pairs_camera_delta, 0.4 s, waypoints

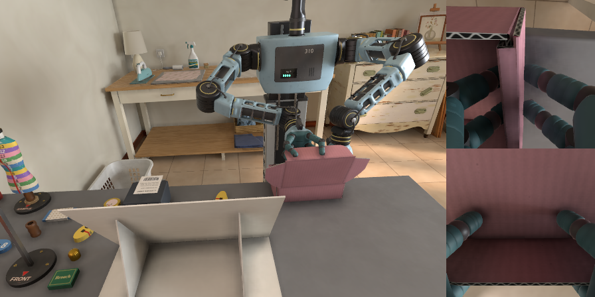R 242 25 752, 3 61 -79, 100 -7 -1, 61, tips 18 -39 131, 19 38 132, -19 37 131, -19 -37 131. L 386 107 906, 0 94 34, 100 -1 2, 4, tips 18 8 129, 19 -12 128, -19 -12 129, -19 8 129. Base. Camera 1332, -6 -88 -47

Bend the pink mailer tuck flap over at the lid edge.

R: position x=-5 y=-33 z=+6 rotation rx=+30.0 ry=-2.5 rz=-0.6 grip=+16 thumb thumb_x=+0 thumb_y=-5 thumb_z=+0 index index_x=+0 index_y=+13 index_z=-2 middle middle_x=+0 middle_y=+10 middle_z=+0 ring ring_x=+0 ring_y=-13 ring_z=-1 | L: position x=-1 y=+2 z=+1 rotation rx=+0.2 ry=+0.1 rz=+0.1 grip=-4 thumb thumb_x=+0 thumb_y=-10 thumb_z=-4 index index_x=+0 index_y=+15 index_z=-7 middle middle_x=+0 middle_y=+16 middle_z=-7 ring ring_x=+0 ring_y=-18 ring_z=-9 | base forward=+0 left=+0 turn_left=+0.0
